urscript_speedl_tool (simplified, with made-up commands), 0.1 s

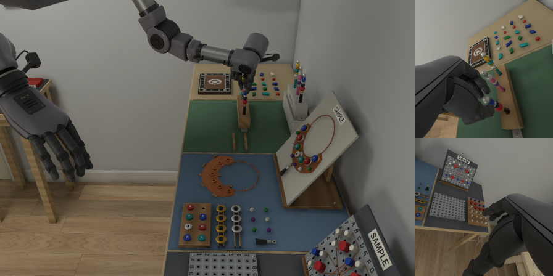R -275 404 551, 0 100 0, 87 0 -49, 96, tips 15 -12 123, 26 105 124, 5 106 125, -16 106 122, -40 102 103. L 137 618 1272, 0 100 0, 27 0 -96, 21, tips 15 -29 124, 22 -65 125, 5 -65 125, -11 -40 66, -27 -38 59. Base. Camera 777, -1 55 83, 100 1 0

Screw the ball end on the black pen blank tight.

right: speedl(in_tool([0.000, 0.000, 0.000, 0.00, 0.00, 0.00]), a=5)
right: rq_move(0)
right: set_thumb([0.000, 0.000, 0.000])
right: set_index([0.000, 0.000, 0.000])
right: set_middle([0.000, 0.000, 0.000])
right: set_ring([0.000, 0.000, 0.000])
right: set_little([0.000, 0.000, 0.000])
left: speedl(in_tool([0.000, 0.000, 0.000, 0.00, 0.00, 0.00]), a=5)
left: rq_move(224)
left: set_thumb([0.000, 0.000, 0.000])
left: set_index([0.000, 0.000, 0.000])
left: set_middle([0.000, 0.000, 0.000])
left: set_ring([0.000, 0.000, 0.000])
left: set_little([0.000, 0.000, 0.000])
set_base([0.000, 0.000, 0.00])
